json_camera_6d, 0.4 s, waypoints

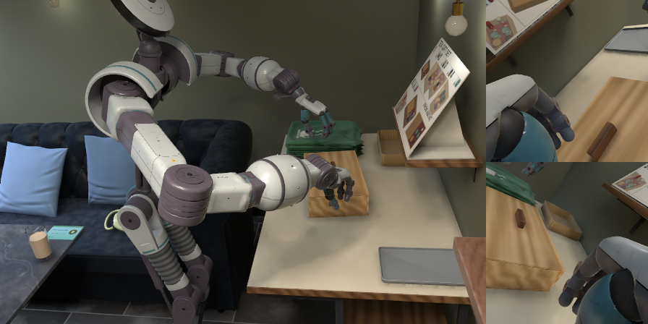R 319 127 1612, 24 78 58, 58 -60 56, 25, tips 22 35 154, 30 81 154, 6 81 154. L 303 -113 1964, 20 90 39, -83 -6 56, 36, tips 21 -30 153, 30 -86 154, 6 -86 155. Base. Camera 1025, -9 -89 -44
{"right": {"position": [0.319, 0.127, 1.612], "rotation": [-0.782, -0.203, 0.590, 0.576, -0.596, 0.559], "gripper": 0.025, "thumb": [0.022, 0.035, 0.154], "index": [0.030, 0.081, 0.154], "middle": [0.006, 0.081, 0.154]}, "left": {"position": [0.303, -0.113, 1.964], "rotation": [-0.526, 0.435, -0.731, -0.826, -0.057, 0.560], "gripper": 0.036, "thumb": [0.021, -0.030, 0.153], "index": [0.030, -0.086, 0.154], "middle": [0.006, -0.086, 0.155]}, "base": [0.000, 0.000, 0.000]}

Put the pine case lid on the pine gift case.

{"done": true}
